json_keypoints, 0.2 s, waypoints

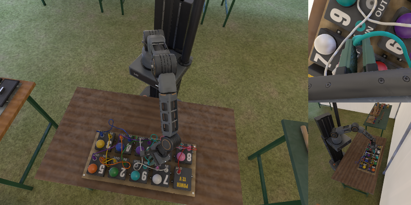R 563 326 100, 43 -23 -87, -49 -87 -1, 13. Base. Camera 785 444 1058, -46 -27 -84, -54 84 3
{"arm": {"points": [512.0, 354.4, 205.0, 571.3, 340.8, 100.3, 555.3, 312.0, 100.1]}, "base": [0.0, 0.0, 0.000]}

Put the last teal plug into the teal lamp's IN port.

{"arm": {"points": [526.0, 346.6, 195.6, 582.3, 327.6, 90.9, 572.6, 310.1, 90.8]}}
